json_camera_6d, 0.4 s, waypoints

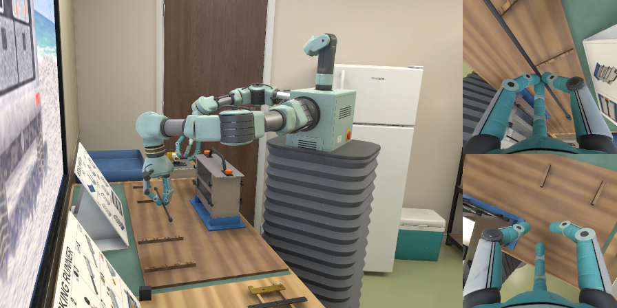R -201 7 1760, -30 93 -21, -21 15 96, 38, tips 0 -27 146, 23 14 146, -24 14 146. L -213 146 1255, 11 95 28, -94 19 -27, 2, tips 0 12 146, 6 -5 146, -6 -5 146. Base. Camera 611, 4 -97 -23
{"right": {"position": [-0.201, 0.007, 1.760], "rotation": [-0.931, -0.332, -0.154, -0.214, 0.153, 0.965], "gripper": 0.038, "thumb": [0.000, -0.027, 0.146], "index": [0.023, 0.014, 0.146], "middle": [-0.024, 0.014, 0.146]}, "left": {"position": [-0.213, 0.146, 1.255], "rotation": [0.314, 0.236, -0.920, -0.944, 0.185, -0.274], "gripper": 0.002, "thumb": [0.000, 0.012, 0.146], "index": [0.006, -0.005, 0.146], "middle": [-0.006, -0.005, 0.146]}, "base": [0.000, 0.000, 0.000]}

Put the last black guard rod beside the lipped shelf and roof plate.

{"right": {"position": [-0.201, 0.007, 1.760], "rotation": [-0.931, -0.332, -0.154, -0.214, 0.153, 0.965], "gripper": 0.038, "thumb": [0.000, -0.026, 0.146], "index": [0.023, 0.014, 0.146], "middle": [-0.024, 0.015, 0.146]}, "left": {"position": [-0.186, 0.083, 1.347], "rotation": [0.313, 0.240, -0.919, -0.794, 0.597, -0.115], "gripper": 0.000, "thumb": [0.000, 0.003, 0.142], "index": [-0.006, 0.003, 0.139], "middle": [0.005, 0.003, 0.139]}, "base": [0.000, 0.000, 0.000]}
